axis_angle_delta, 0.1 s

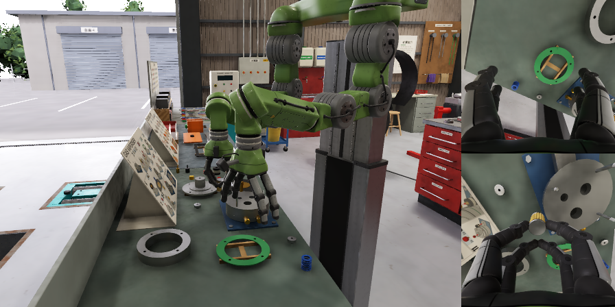R 468 -43 138, 1 0 -100, -76 65 -1, 23, tips 18 -20 146, 18 19 146, -18 5 146, -18 -6 146. L 538 239 184, 0 -1 -100, 15 -99 1, 126, tips 18 74 147, 18 -74 147, -18 -74 147, -18 74 147. Base. Camera 923 827 519, -48 -83 -28, -87 50 -1

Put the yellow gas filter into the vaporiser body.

right position: -4.4 1.8 0.2; rotation: -0.01 0.08 1.00 8.0; gripper: 0.8; thumb: 0.0 0.9 -0.3; index: 0.0 -1.3 -0.4; middle: 0.0 -1.1 -0.5; ring: 0.0 1.1 -0.5
left position: -0.1 0.0 0.1; rotation: 0.71 -0.71 -0.05 0.1
base: 0.0 0.0 0.0
